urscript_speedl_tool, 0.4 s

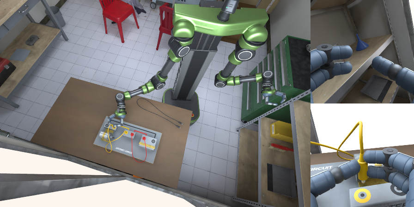R -277 1131 334, -46 0 -89, -89 -7 46, 5, tips 0 -11 127, 12 10 130, -12 12 131. L 934 971 465, 34 -12 -93, -82 45 -36, 24, tips 0 21 129, 12 -20 131, -12 -20 131. Base. Camera 2095, 4 91 42, 100 -4 0

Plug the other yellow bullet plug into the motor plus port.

speedl(in_tool([-0.052, -0.008, 0.000, 0.02, 0.01, 0.01]), a=5) # right
rq_move(255) # right
set_thumb([0.000, 0.000, 0.000]) # right
set_index([0.000, 0.000, 0.000]) # right
set_middle([0.000, 0.000, 0.000]) # right
speedl(in_tool([0.000, 0.000, 0.000, 0.00, 0.00, 0.00]), a=5) # left
rq_move(207) # left
set_thumb([0.000, 0.000, 0.000]) # left
set_index([0.000, 0.000, 0.000]) # left
set_middle([0.000, 0.000, 0.000]) # left
set_base([0.000, 0.000, 0.000])
